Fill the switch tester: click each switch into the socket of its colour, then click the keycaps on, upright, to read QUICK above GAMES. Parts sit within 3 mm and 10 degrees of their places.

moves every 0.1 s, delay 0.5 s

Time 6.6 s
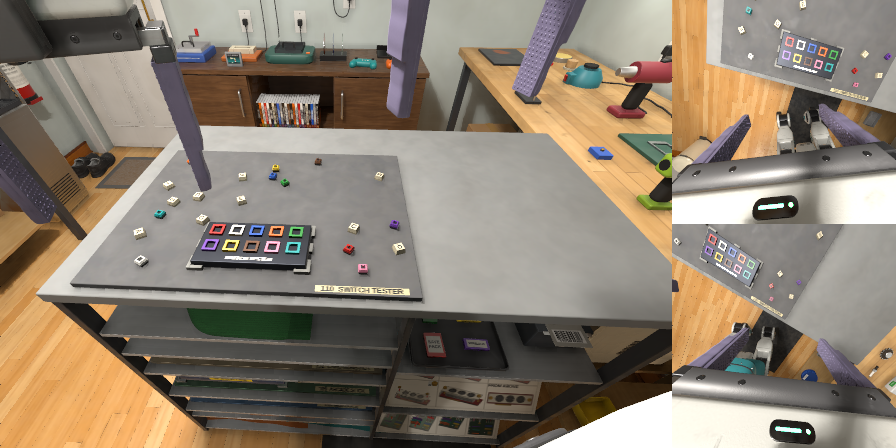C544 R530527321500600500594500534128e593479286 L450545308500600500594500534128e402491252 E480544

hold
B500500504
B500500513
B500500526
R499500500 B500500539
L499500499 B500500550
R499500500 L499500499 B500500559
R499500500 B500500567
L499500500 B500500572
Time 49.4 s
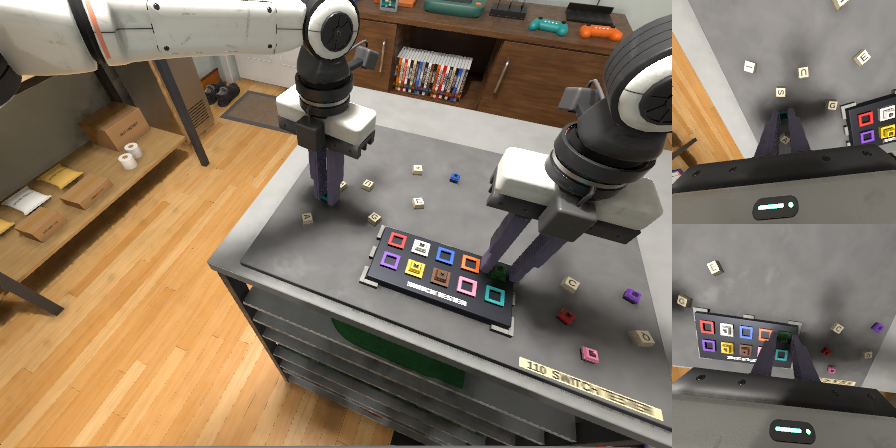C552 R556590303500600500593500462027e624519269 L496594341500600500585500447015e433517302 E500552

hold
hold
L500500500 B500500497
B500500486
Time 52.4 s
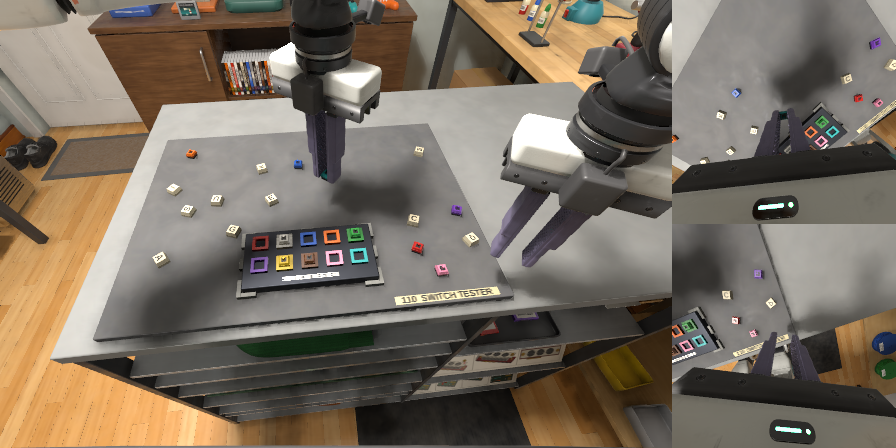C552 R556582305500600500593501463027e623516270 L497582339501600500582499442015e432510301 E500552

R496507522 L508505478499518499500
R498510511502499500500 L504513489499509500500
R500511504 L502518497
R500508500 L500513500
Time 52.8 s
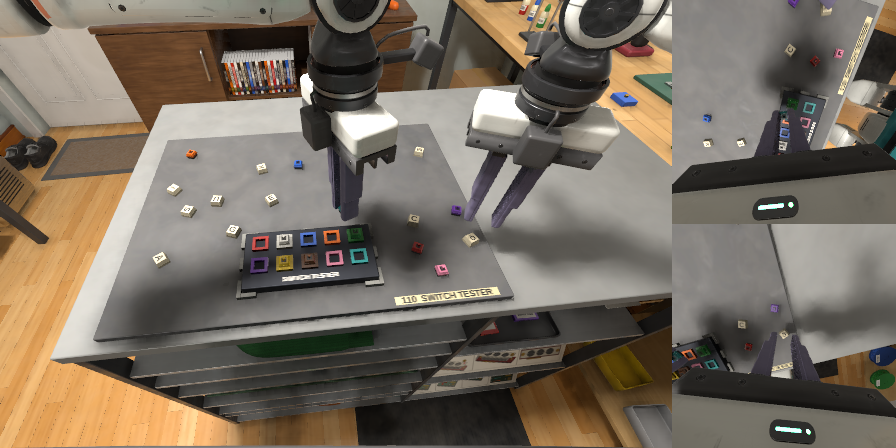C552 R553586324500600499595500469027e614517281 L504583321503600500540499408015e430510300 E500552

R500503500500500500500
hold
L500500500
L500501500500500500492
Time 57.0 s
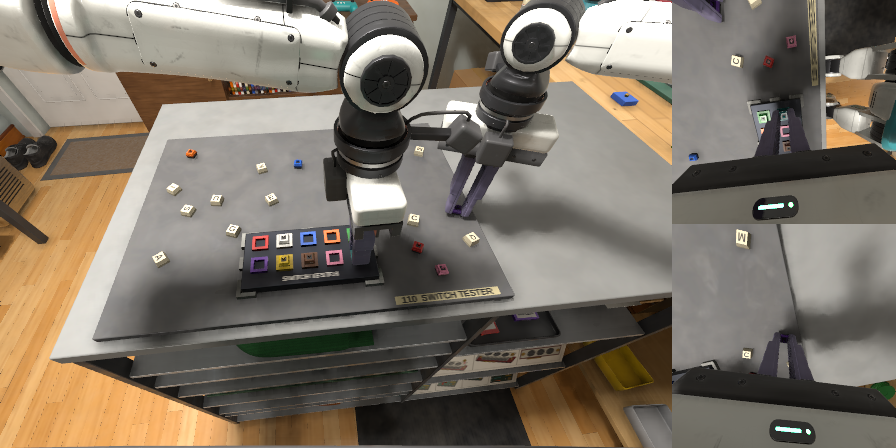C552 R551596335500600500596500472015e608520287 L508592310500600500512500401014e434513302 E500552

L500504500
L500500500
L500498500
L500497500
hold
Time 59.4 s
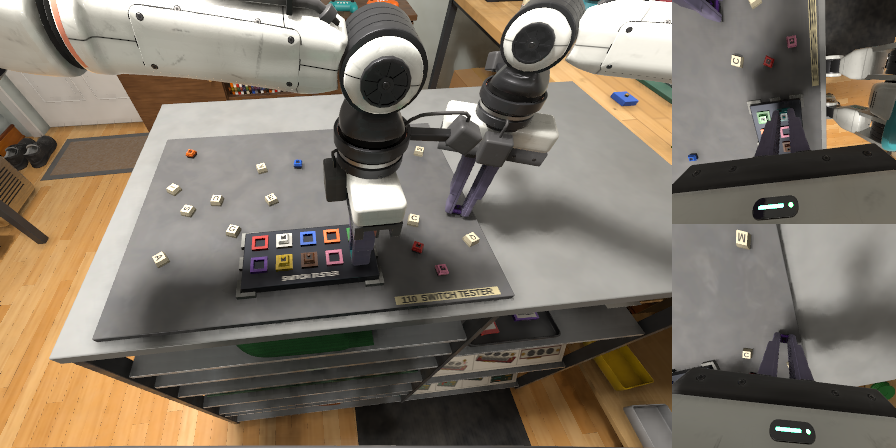C552 R551596335500600500596500472015e608520287 L508592310500600500512500401022e434514302 E500552

R500490500 L489477508500501500500
R498480499 L479486516500502500500e483493496
R488476496500498500500 L467494526499504500500e474498496
R476477492500496500500 L458498533500505500500
R462481487500495500500 L452501536500506501500
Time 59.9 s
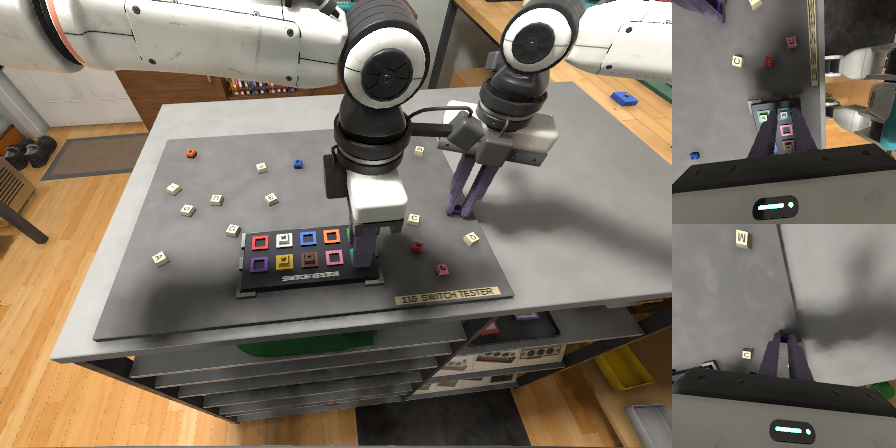C552 R551596335500600500596500472015e608520287 L508589310500600500512500401026e434513301 E500552

R452486482499493500500 L451500537500506501500
R447492480499492500500 L451500538500506500500
R445497480500492501500e465493517 L451500538500506500500e477505492
R445500479500492501500e462493515 L451500537501506501500e482503493
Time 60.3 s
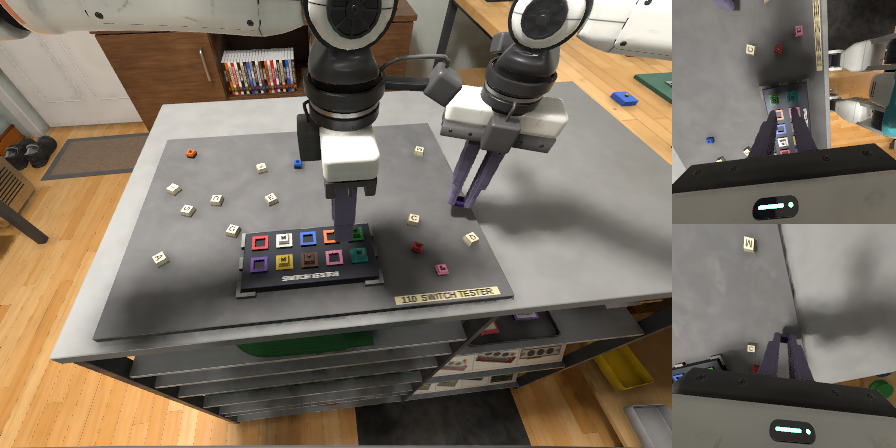C552 R549589334500600500596501473015e607517287 L500582317500600500508500400026e426510300 E500552

R445500479500492501500e459495514 L452500537501506501500e484505494
R445500480499493501500e457497513 L452500537501506500500e489506496
R445501480499493501500 L451500538501506500500e493505498
R445500480500492501500 L451500538501506501500
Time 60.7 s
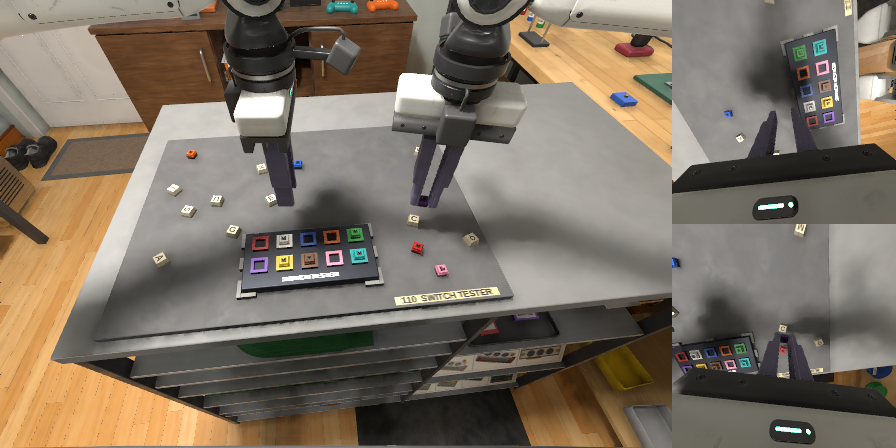C552 R530583327500600500599500483015e597514293 L479583333500600499499499400026e412514297 E500552

R445500480500492501500 L452500537500505501500
R449500482500493501500 L456503534500505501500
R456501484500494501500 L462507531501505501500
R468501488500495501500 L473512523502504501500
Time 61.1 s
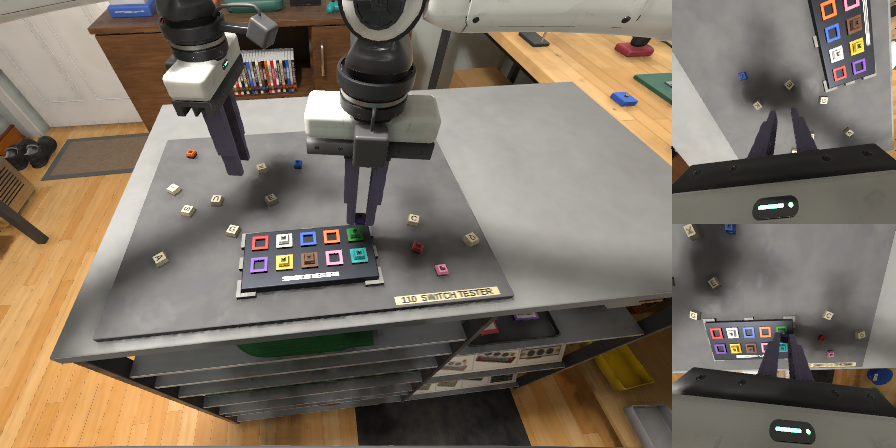C552 R506583318499600499600501494015e579511299 L458582349501600499490500400026e406516294 E500552

R480503492500497501500 L483515515
R491511497e493503500 L492516508501501501500
R497517500500499501500e499505501 L499514503
R500513500 L501508501
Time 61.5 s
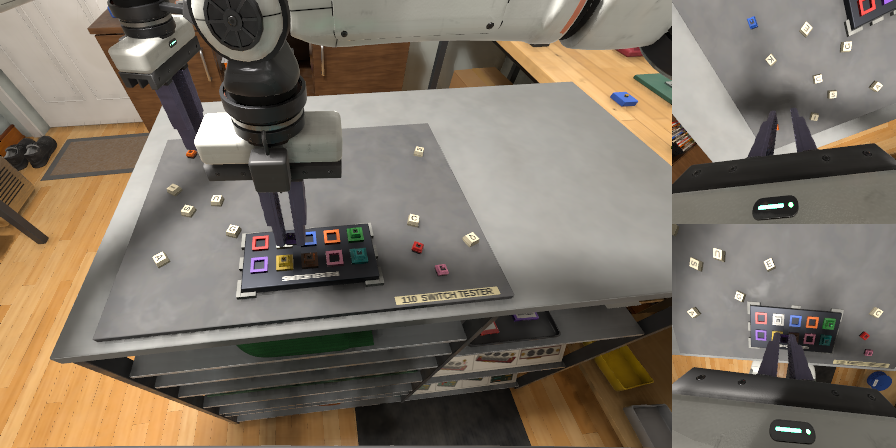C552 R482583309499600499600501506015e557511301 L437583365501600499483499402026e408520296 E500552

hold
R500500500
hold
hold
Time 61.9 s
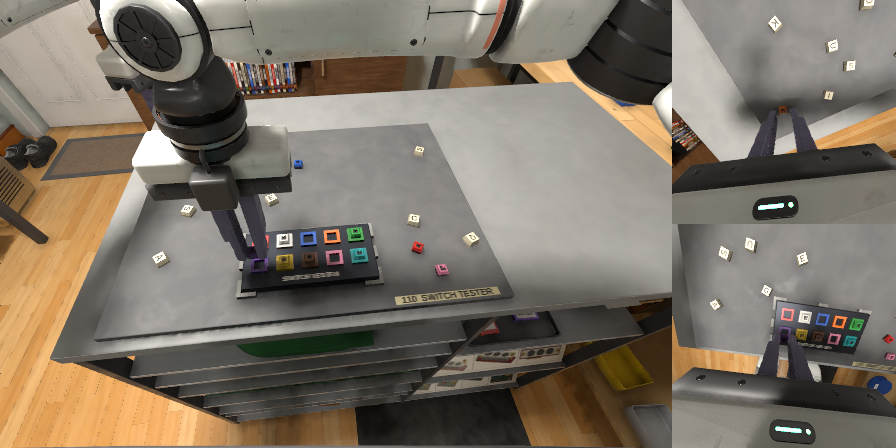C552 R472585306499600499599501511015e548513301 L428589371500600499479500402026e412524298 E500552

hold
L500501500
L500502500
hold
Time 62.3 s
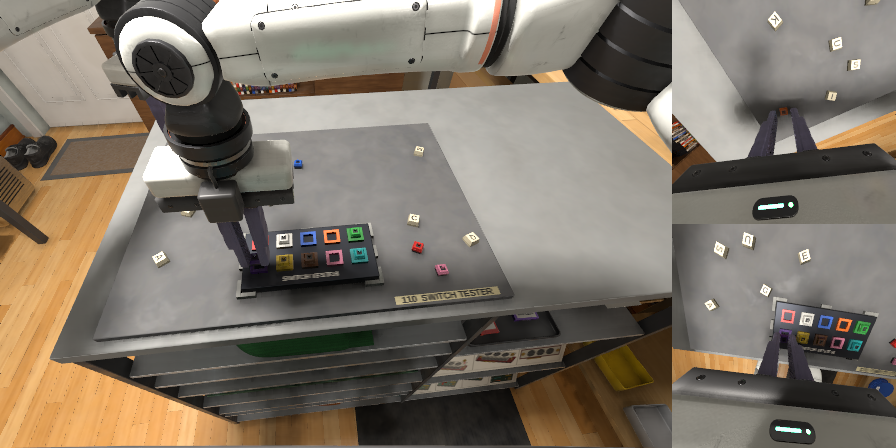C552 R472588306498600498599502511015e548514301 L428591372500600500479500402026e411525298 E500552

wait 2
R501503500500500500492 L500503500
R501506500500500500492 L499507501
R501508500500500500492 L499508501
R500509501 L500507500
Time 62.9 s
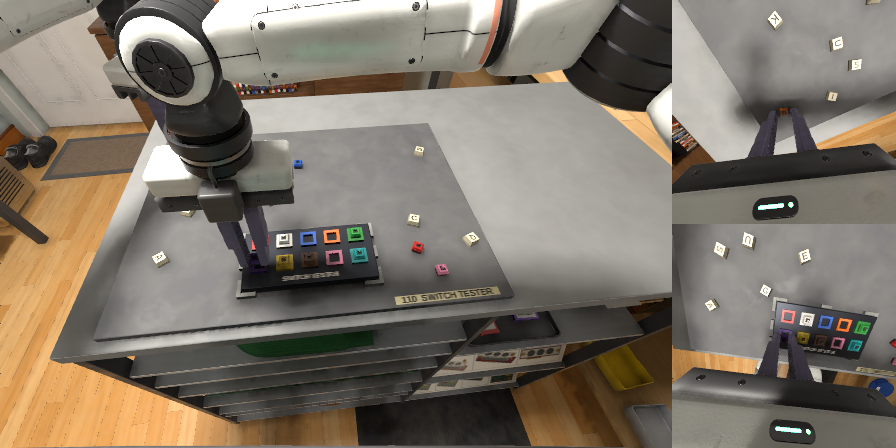C552 R472588306498600498599502511015e548514301 L428591372500600500479500402026e411525298 E500552

R500511501 L500506499
R500512500 L500504500
R500513500 L500503501
L500503501500500499490
R500507500 L499503501
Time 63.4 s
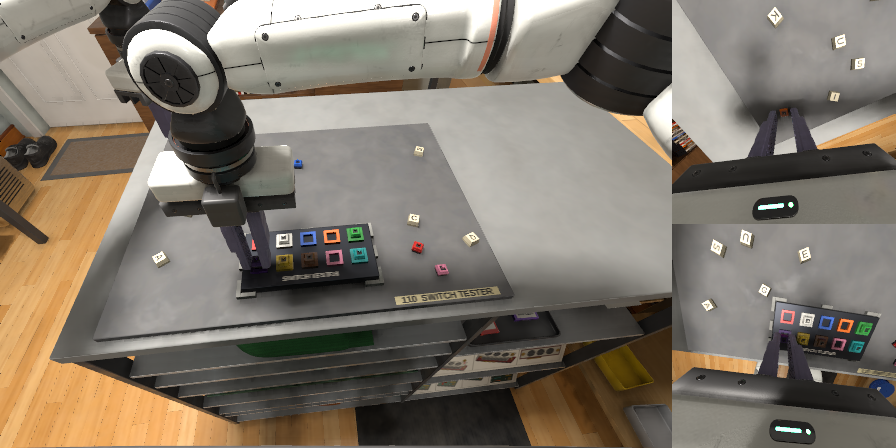C552 R472591305498600498599502511015e548515302 L428594372500600500479500402026e411526299 E500552

R500502499 L499502501500500500486
R500499499
R500498499
R500497500
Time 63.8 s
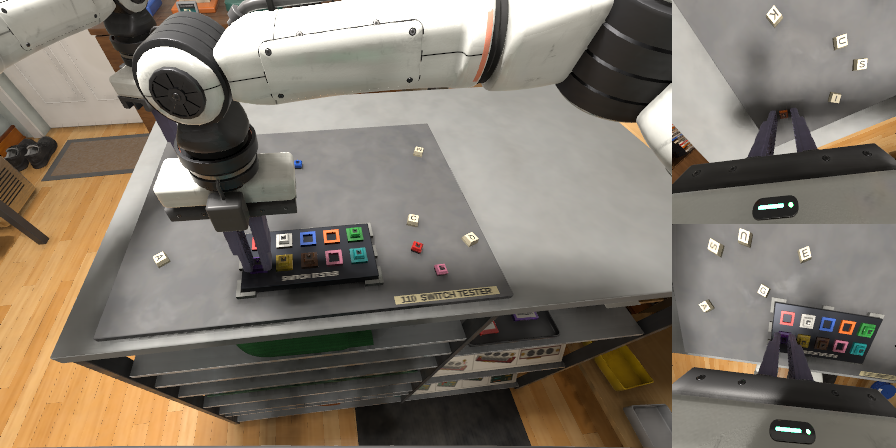C552 R472592306498600499599502511015e548516302 L428595372500600500479500402026e411527299 E500552

hold
hold
hold
hold
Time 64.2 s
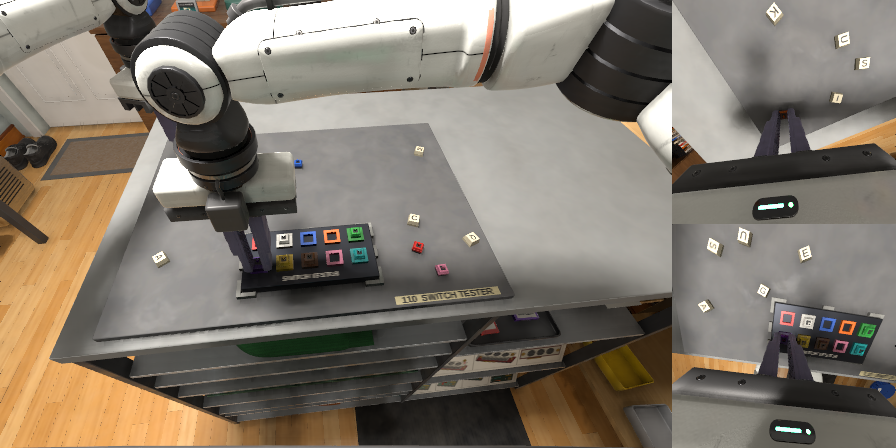C552 R473592306498600499599502511015e548516302 L428596372500600500479500402014e411527298 E500552

hold
R500499500
R500500499500500500512
hold
hold
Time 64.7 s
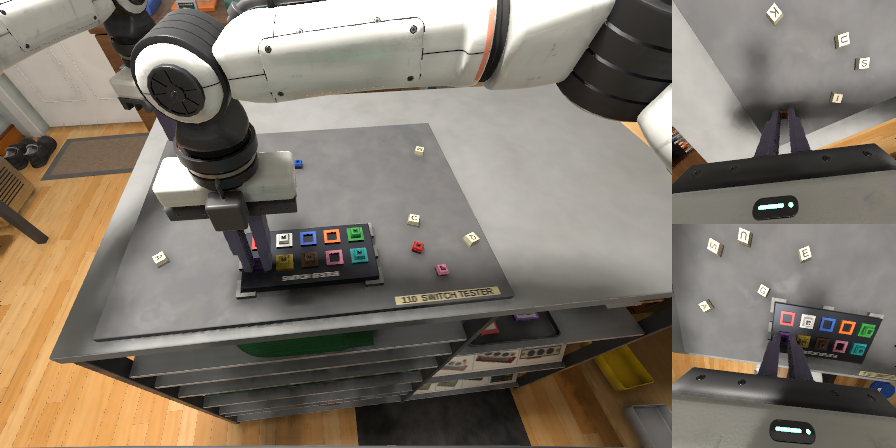C552 R473592306498600498599502511015e548516302 L428596372500600500479500402015e411527298 E500552

R500499500
R500498500 L500499500
R500487500 L500490500e501492500
R502476500500499500500 L502480499e501487499
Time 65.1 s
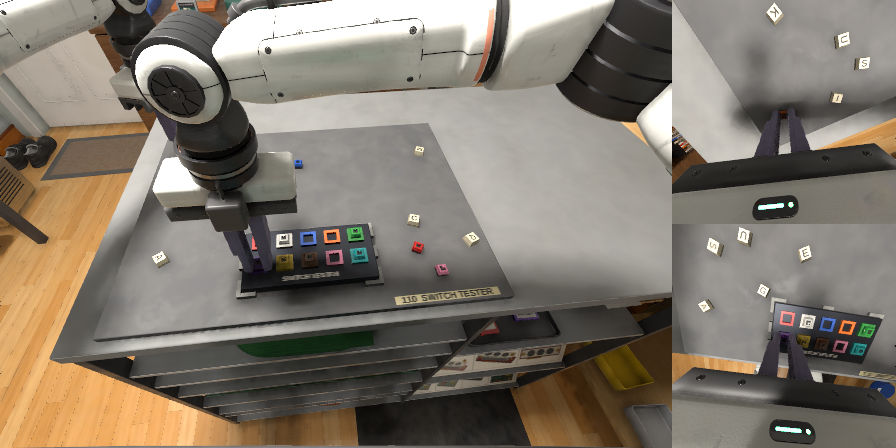C552 R473592306498600498599502511015e548516302 L428596372500600500479500402015e411527298 E500552

R512478500500492500500 L511475492500498500500e496486497
R524487500500484500500 L521477483500497500500e489486494
R537494501500474500500 L533481475500496500500e487487493
R548498500500467499500 L542486467499494500500e490488493
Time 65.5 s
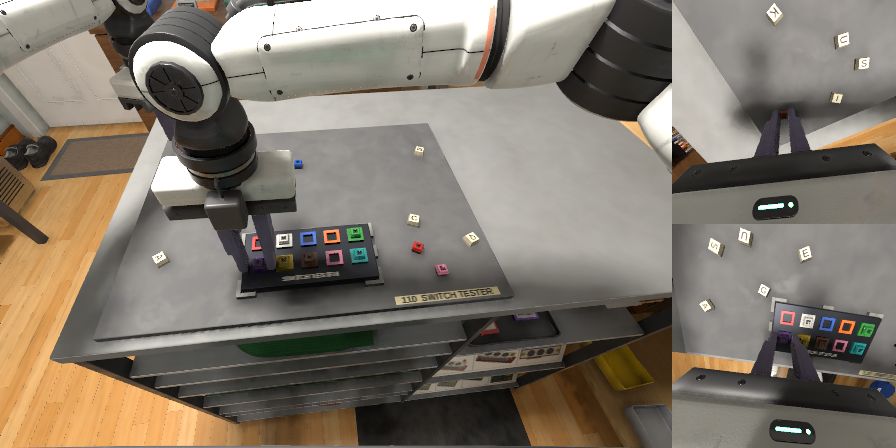C552 R472591305498600498599502511027e548516302 L428596372500600500479500402015e411527298 E500552

R554500500500464499500 L548492464499493500500e495488495
R554500500501462500500 L550497462499494499500
R554500500501462499500 L549500462499494499500
R555501500500462499500e549507487 L549500462499493499500
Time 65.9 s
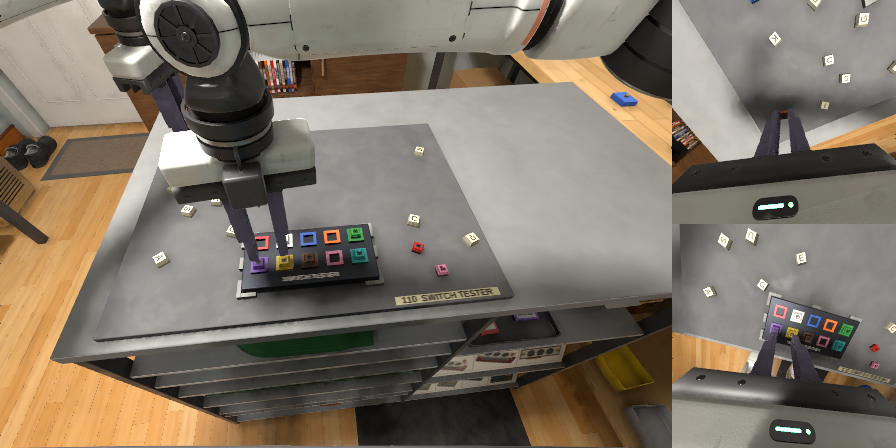C552 R480583306498600498596502528027e554512302 L434586367500600501482501402015e409521297 E500552

R555500501500462499500e551506482 L551500462499493499500
R555501500500462499500e548508479 L551500462499494500500
R550503500500465499500e543510478 L550501462499494500500
R543507500500469499500e537510478 L549500463499493499500
